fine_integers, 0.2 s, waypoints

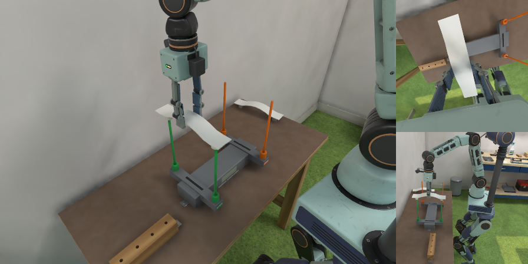R 402 249 335, 0 -1 -100, 16 -99 1, 49. Base. Camera -63 535 704, 65 -44 -62, -58 -81 -4
40177,24853,33536,31258,2516,-67,4923,0,0,0

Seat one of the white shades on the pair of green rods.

40177,24848,33342,31308,2401,-99,7826,0,3,2
